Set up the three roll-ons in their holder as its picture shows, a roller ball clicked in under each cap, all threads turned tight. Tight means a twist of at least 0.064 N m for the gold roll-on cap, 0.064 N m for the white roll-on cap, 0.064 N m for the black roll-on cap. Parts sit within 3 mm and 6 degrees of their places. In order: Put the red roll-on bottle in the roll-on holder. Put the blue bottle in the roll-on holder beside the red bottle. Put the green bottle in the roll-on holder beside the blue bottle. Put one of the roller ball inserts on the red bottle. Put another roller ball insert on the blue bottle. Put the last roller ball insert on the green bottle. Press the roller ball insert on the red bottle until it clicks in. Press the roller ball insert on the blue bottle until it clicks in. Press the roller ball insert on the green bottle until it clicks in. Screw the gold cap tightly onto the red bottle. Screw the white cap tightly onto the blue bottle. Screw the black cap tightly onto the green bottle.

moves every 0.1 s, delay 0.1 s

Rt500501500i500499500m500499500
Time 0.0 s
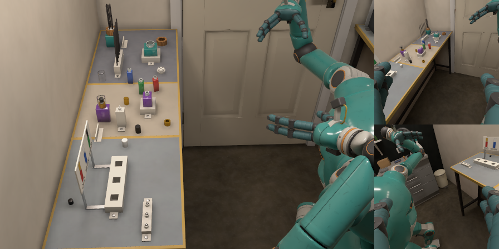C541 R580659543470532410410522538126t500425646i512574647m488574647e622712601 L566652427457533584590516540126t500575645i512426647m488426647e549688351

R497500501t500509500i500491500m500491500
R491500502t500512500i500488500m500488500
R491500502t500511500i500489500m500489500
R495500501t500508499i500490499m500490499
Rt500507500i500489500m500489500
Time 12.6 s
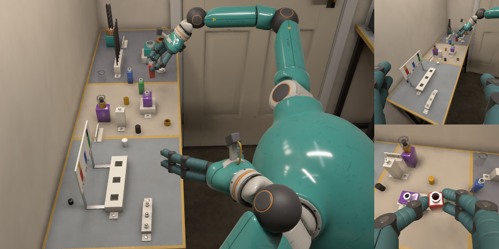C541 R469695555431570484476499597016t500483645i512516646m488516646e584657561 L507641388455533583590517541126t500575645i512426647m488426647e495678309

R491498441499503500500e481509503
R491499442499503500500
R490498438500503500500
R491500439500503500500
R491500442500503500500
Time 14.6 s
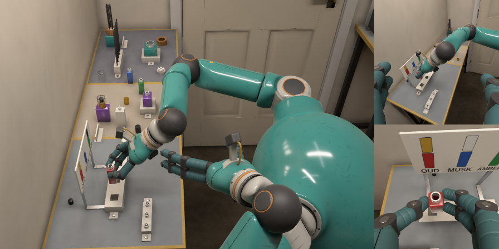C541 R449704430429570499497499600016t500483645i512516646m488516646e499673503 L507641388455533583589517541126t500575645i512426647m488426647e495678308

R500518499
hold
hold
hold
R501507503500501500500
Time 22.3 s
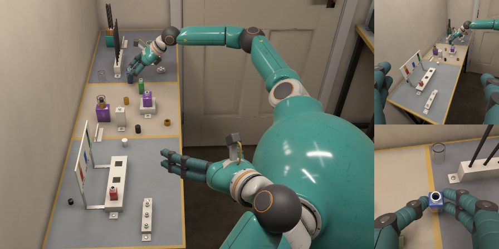C541 R445720582429571505507500600018t500482646i512517647m488517647e559676563 L507641388455533583590517541126t500575645i512426647m488426647e495678309

R500497500t500515494i500489496m500489496
R500484500t500515494i500488496m500488496
R499467498
R500454490
R500449480
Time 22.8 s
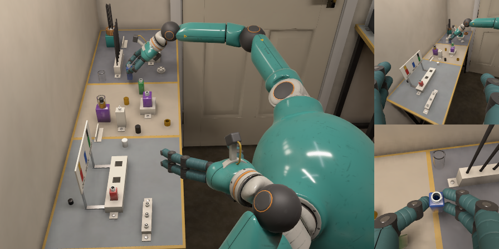C541 R445713582429570505507500600016t500483645i512516647m488516647e559674562 L507641388455533583590517541126t500575645i512426647m488426647e495678309

R501456465500499500500
R501470451
R501484443500499500500
R501493439500498500500
R502498438
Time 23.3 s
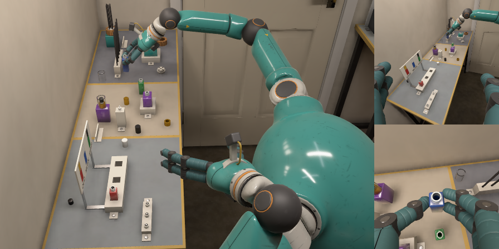C541 R446693561429571505506500600016t500483645i512516647m488516647e560667562 L507641388455533583590517541126t500575645i512426647m488426647e495678309

R502500438e490497497
R502500438500498500500
R502500438
R502500438499498500500
R502500438
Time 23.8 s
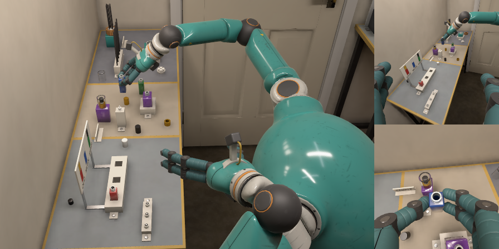C541 R447693527429570503503499600016t500483645i512516647m488516647e552667560 L507641388455533583590517541126t500575645i512426647m488426647e495678308

R502500439
R502500438500498499500e463500481
R502501438e460498476
R502500438500499500500e459499472
R502500438500499500500e458501467
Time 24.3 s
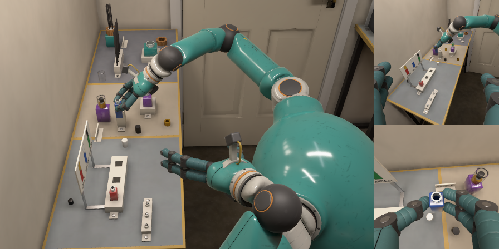C541 R448693493429571501501500600016t500483645i512516647m488516647e533668550 L507640388455533583589517541126t500575645i512426647m488426647e495678309

R502500438500498500500e460499463
R502503439e463497460
R502507441
R502520447500499500500
R502530455
